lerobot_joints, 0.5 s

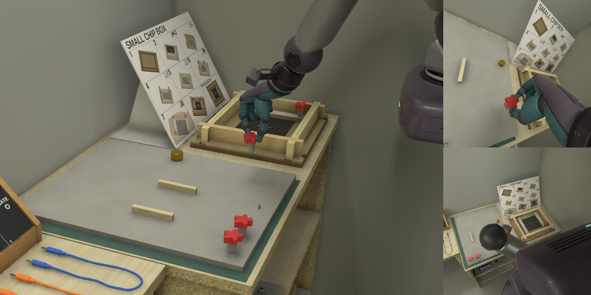R joints -57 48 -41 126 46 -6 18, 453 61 125, -1 -1 -100, 84 -54 0, 10, tips 15 29 124, 15 63 125, 7 45 63, -10 42 56, -22 41 51. Torso joints 843. Base. Camera 134 1229 630, 29 -87 -41, -94 -34 4
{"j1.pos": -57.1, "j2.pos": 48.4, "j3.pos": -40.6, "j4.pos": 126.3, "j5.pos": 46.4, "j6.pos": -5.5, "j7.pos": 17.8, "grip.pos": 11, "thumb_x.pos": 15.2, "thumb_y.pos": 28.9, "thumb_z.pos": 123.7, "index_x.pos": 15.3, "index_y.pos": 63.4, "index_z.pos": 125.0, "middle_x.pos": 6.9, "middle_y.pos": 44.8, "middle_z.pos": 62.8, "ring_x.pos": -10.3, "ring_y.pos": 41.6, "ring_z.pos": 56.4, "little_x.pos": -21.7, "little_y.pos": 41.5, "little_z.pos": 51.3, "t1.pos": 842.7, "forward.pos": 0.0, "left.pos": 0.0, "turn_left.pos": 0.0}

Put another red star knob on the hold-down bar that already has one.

{"j1.pos": -9.2, "j2.pos": 42.8, "j3.pos": -20.6, "j4.pos": 120.7, "j5.pos": 9.4, "j6.pos": -15.7, "j7.pos": 18.1, "grip.pos": 0, "thumb_x.pos": 16.3, "thumb_y.pos": 38.6, "thumb_z.pos": 121.8, "index_x.pos": 17.0, "index_y.pos": 54.2, "index_z.pos": 122.4, "middle_x.pos": 6.9, "middle_y.pos": 44.8, "middle_z.pos": 62.7, "ring_x.pos": -10.3, "ring_y.pos": 43.5, "ring_z.pos": 55.4, "little_x.pos": -21.4, "little_y.pos": 41.5, "little_z.pos": 51.0, "t1.pos": 843.9, "forward.pos": 0.1, "left.pos": 0.0, "turn_left.pos": 0.0}
